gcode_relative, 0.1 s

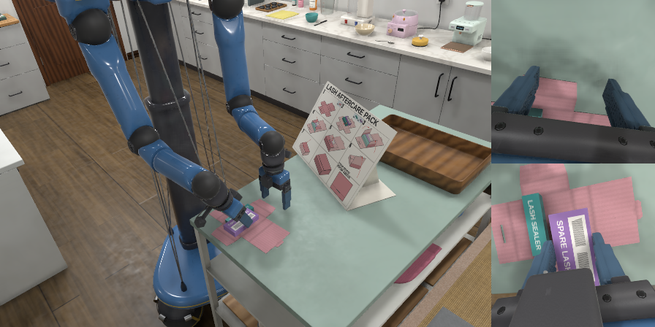R 506 22 71, -16 45 -88, 94 33 0, 51. L 441 177 30, 3 1 -100, 94 33 3, 84. Base. Camera 1329 -286 897, -75 31 -58, 43 90 -8

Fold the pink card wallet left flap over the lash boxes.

T1 G91 G1 X-1.9 Y1.6 Z-4.4 A0.0 B0.0 C0.0 S47.0
T2 G91 G1 X4.3 Y0.6 Z-3.8
